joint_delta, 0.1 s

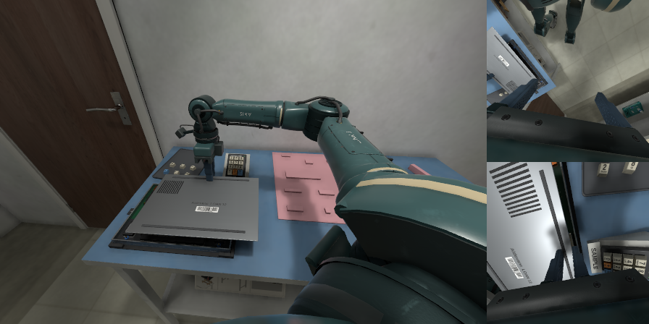R joints 93 48 -91 90 -82 92 -4, 492 -251 92, -8 7 -99, 71 -70 -11, 18. L joints 157 36 -112 99 145 -104 59, 316 157 399, 0 0 -100, 0 100 0, 110. Torso joints 324. Base. Head -40 36. Camera 97 -56 448, 62 -52 -58, -64 -77 0

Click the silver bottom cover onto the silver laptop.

R484422500408492486487482 L500500500500501500500500
